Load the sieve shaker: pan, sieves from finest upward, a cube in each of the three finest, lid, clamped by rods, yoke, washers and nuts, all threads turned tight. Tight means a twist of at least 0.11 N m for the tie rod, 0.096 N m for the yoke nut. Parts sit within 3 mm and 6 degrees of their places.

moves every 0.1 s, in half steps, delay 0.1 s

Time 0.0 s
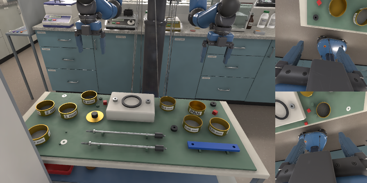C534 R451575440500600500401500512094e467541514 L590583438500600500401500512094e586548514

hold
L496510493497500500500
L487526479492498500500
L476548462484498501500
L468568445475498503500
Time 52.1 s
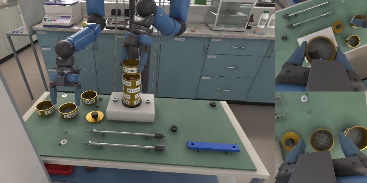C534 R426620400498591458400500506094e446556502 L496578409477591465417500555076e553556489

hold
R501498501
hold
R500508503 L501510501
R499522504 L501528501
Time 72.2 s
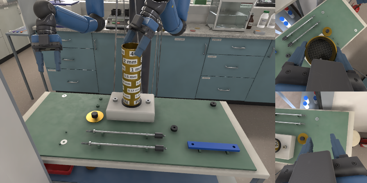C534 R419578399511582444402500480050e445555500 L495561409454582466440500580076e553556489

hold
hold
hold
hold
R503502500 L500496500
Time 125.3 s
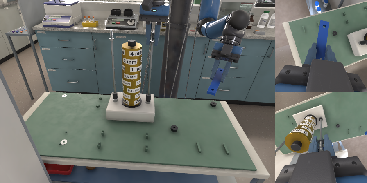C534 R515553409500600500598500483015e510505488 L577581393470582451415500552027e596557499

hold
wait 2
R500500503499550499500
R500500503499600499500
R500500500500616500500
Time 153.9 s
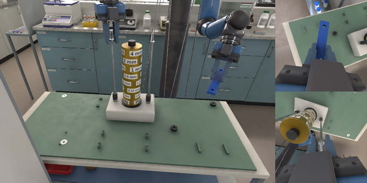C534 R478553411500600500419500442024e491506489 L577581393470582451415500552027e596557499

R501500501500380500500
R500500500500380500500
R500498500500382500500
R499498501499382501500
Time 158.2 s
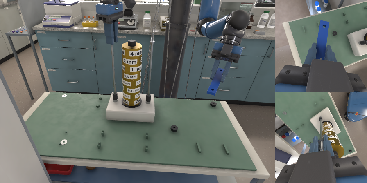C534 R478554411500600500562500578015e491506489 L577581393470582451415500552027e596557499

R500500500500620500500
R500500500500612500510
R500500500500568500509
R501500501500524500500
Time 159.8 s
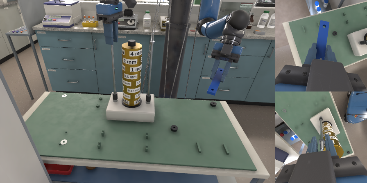C534 R478553411500600500517500599024e491506489 L577581393470582451415500552027e596557499

R500500500500382500500
R499500501500382500500
R499498501500382500500
R501498501500380500500
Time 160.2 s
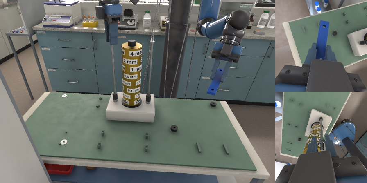C534 R478554411500600500434500575024e491506489 L577581393470582451415500552027e596557499

R500498500500382500500
R500500500500390500476
R500500500500432500500
R501500501500476500500
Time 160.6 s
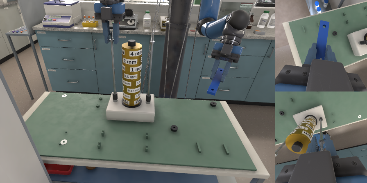C534 R478553411500600500400500502024e491506489 L577581393470582451415500552027e596557499

hold
R501498501
hold
R501498501500508500500
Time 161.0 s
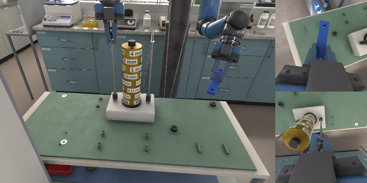C534 R478554411500600500400500497015e491506489 L577581393470582451415500552027e596557499

R501498501500548500500
R501498501500590500500
R501498501500610500500
R501498501500614500500
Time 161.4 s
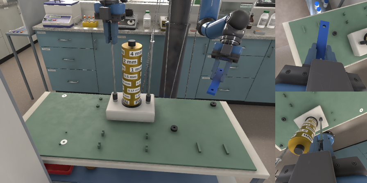C534 R478554411500600500414500552015e491506489 L577581393470582451415500552027e596557499

R501498501500614500500
R501498501500612500500
R503498500500612500500
R503498500500614500500
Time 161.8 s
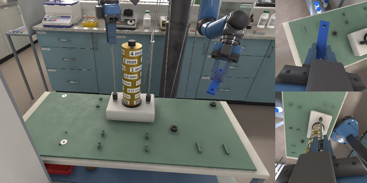C534 R478554411500600500482500598015e491506489 L577581393470582451415500552027e596557499

R501498499499616499500
R500500500500616500500
R500500500500616500500
R500500500500616500500
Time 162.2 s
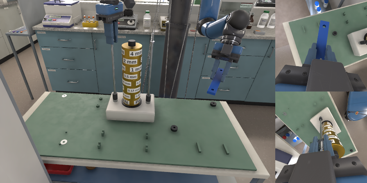C534 R478554411500600500564500577016e491506489 L577581393470582451415500552027e596557499

R499500501500616500500
R499500501500608500500
R500500503500576500500
R501500501500540500500
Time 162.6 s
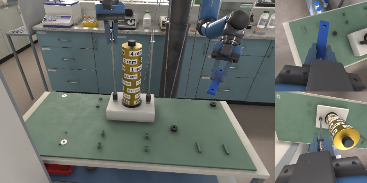C534 R478554411500600500599500514015e491506490 L577581393470582451415500552027e596557499

R500500500500518500500
R500500500500510500500
R501500501500508500500
R501500501500506500500
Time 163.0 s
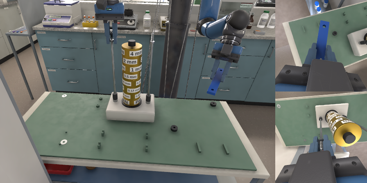C534 R478554411500600500600500504015e491506490 L577581393470582451415500552027e596557499

R500500500500504500500
hold
hold
R501500501500502500510
R501500501500502500509
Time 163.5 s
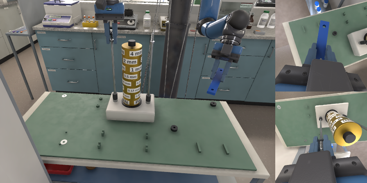C534 R478554411500600500600500503015e491506490 L577581393470582451415500552027e596557499

hold
hold
R500498500
hold
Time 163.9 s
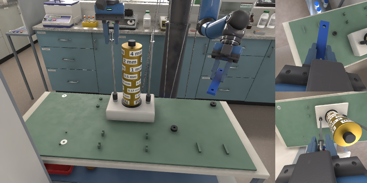C534 R478554411500600500600500503024e491506490 L577581393470582451415500552027e596557499

hold
hold
R500476500 L480488500501508499500
R500452500 L458474500503516497500
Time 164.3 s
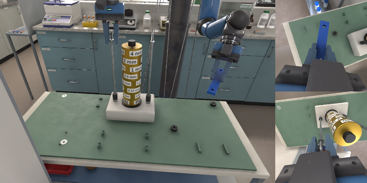C534 R478552411500600500600500503024e491506489 L576580393469582452416500554027e596557498

R499436501 L432458500503526497500
R494430500500492500500 L411448498506536497500
R479440493493460501500 L401442496506540497500
R462458487484426501500 L398440496503542500500
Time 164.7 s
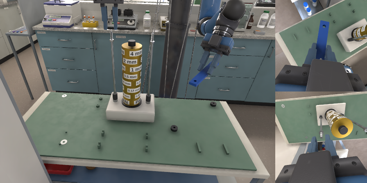C534 R476538410500600497599501516024e490501488 L558570393461584463431500573027e592554486

R452484497482406507500 L398440496501540501500
R449504508479400513500 L397438498501540501500
R453524524481398518500 L398438499499542504500
R459536535481398524500 L400438501499542507500
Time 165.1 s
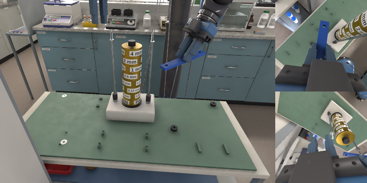C534 R466538412499598482562515577024e485512494 L535557392450584477457499590027e584547472

R464546541481398530500 L401438505499540507500
R467550546483400534500 L401438513497540508500
R467554549484402538500 L404444528497542511500
R469556551486404542500 L411450538497540511500
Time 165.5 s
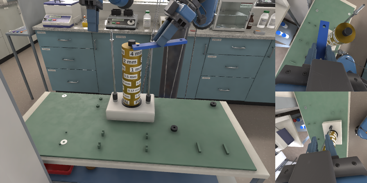C534 R458549421494594466487533593024e484531509 L513544395441580494488499599027e574538462

R469556551487406547500 L432462539497532511500
R469556548488406548500 L455474534497524508500
R469554548490408552500 L479486521
R470550546490416555500
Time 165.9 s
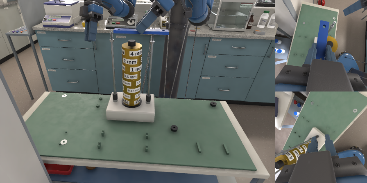C534 R451561432490587452420522556024e485545527 L502538402436577503506501600027e570535461

R477540537493434547500 L503500500501500501500
R484528524496454532500
R491514511498476518500
hold
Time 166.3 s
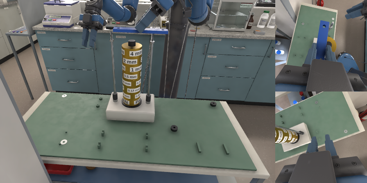C534 R447568438487582444403500522024e488551537 L502538402436576504506500600027e570535461

R500500500 L500500500
R500500500500500500500
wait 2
R501498501
L494498506
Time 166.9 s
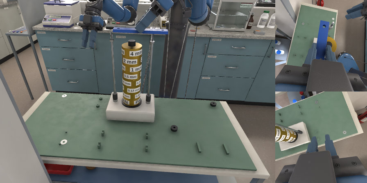C534 R447568438487582444402500522024e488551537 L502538402436576504506500600027e570535461

L487500515
L479500524
L473500532499500499500
L474502531
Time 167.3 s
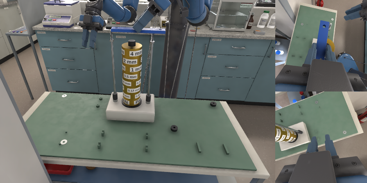C534 R447568438487582444402500522024e488551537 L499538406436577504506500600027e568537464

L480506525
L487506515
hold
hold
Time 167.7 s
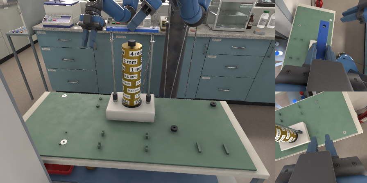C534 R447568438487582444402500522024e488551537 L494540411436577503506501600027e567538466

hold
hold
L501500501
L501504501
